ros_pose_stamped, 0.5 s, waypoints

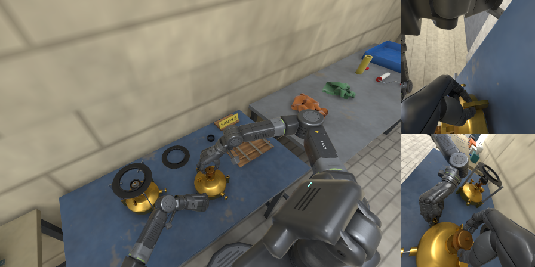R 436 -52 165, -1 0 -100, 38 93 0, 38, tips 15 19 125, 24 72 126, 6 73 126, -10 40 66, -22 39 60. L 372 26 49, 38 -60 -71, 81 58 -6, 0, tips 15 -37 124, 16 -58 125, 7 -45 63, -10 -43 56, -22 -42 51. Base. Camera 39 205 939, 59 -33 -74, -54 -84 -5
right_pose: {position: {x: 0.4362, y: -0.0518, z: 0.1652}, orientation: {x: -0.193, y: -0.981, z: -0.001, w: 0.003}}
right_gripper: {position: 0.0385}
right_thumb: {thumb_x: 0.0149, thumb_y: 0.0191, thumb_z: 0.1245}
right_index: {index_x: 0.0239, index_y: 0.0721, index_z: 0.1259}
right_middle: {middle_x: 0.0062, middle_y: 0.0731, middle_z: 0.1259}
right_ring: {ring_x: -0.0101, ring_y: 0.0399, ring_z: 0.0659}
right_little: {little_x: -0.0216, little_y: 0.0389, little_z: 0.0597}
left_pose: {position: {x: 0.3723, y: 0.0259, z: 0.0487}, orientation: {x: 0.411, y: 0.827, z: -0.201, w: 0.327}}
left_gripper: {position: 0.0000}
left_thumb: {thumb_x: 0.0154, thumb_y: -0.0366, thumb_z: 0.1243}
left_index: {index_x: 0.0162, index_y: -0.0575, index_z: 0.1251}
left_middle: {middle_x: 0.0068, middle_y: -0.0448, middle_z: 0.0631}
left_ring: {ring_x: -0.0099, ring_y: -0.0431, ring_z: 0.0558}
left_little: {little_x: -0.0221, little_y: -0.0421, little_z: 0.0510}
base: {forward: 0.0000, left: 0.0000, turn_left: 0.000}

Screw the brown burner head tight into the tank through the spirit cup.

right_pose: {position: {x: 0.4354, y: -0.0524, z: 0.1628}, orientation: {x: -0.375, y: -0.927, z: -0.001, w: 0.003}}
right_gripper: {position: 0.0206}
right_thumb: {thumb_x: 0.0165, thumb_y: 0.0399, thumb_z: 0.1196}
right_index: {index_x: 0.0230, index_y: 0.0620, index_z: 0.1229}
right_middle: {middle_x: 0.0064, middle_y: 0.0622, middle_z: 0.1222}
right_ring: {ring_x: -0.0100, ring_y: 0.0399, ring_z: 0.0618}
right_little: {little_x: -0.0206, little_y: 0.0399, little_z: 0.0557}
left_pose: {position: {x: 0.3724, y: 0.0256, z: 0.0492}, orientation: {x: 0.411, y: 0.827, z: -0.201, w: 0.327}}
left_thumb: {thumb_x: 0.0148, thumb_y: -0.0486, thumb_z: 0.1204}
left_index: {index_x: 0.0178, index_y: -0.0468, index_z: 0.1213}
left_middle: {middle_x: 0.0068, middle_y: -0.0449, middle_z: 0.0630}
left_ring: {ring_x: -0.0100, ring_y: -0.0432, ring_z: 0.0557}
left_little: {little_x: -0.0215, little_y: -0.0417, little_z: 0.0509}
base: {forward: 0.0000, left: -0.0004, turn_left: 0.000}
